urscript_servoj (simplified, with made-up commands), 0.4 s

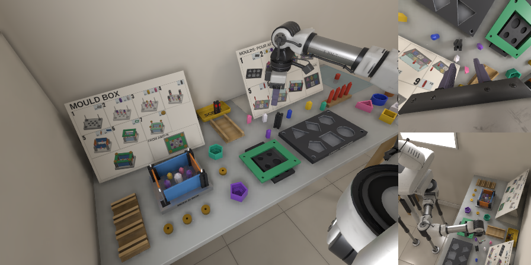R joints 74 101 -81 94 -78 98 -22, 713 -234 150, 0 0 -100, -68 73 -1, 42. Torso joints 556. Base. Camera 237 259 597, 70 -25 -67, -43 -90 -11
servoj([1.2946, 1.7705, -1.4066, 1.6328, -1.3641, 1.7174, -0.3833])
rq_move(158)
set_torso([0.556])
set_base([0.000, 0.000, 0.0000])

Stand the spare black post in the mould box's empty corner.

servoj([1.3759, 1.7125, -1.4479, 1.6674, -1.4195, 1.6788, -0.2282])
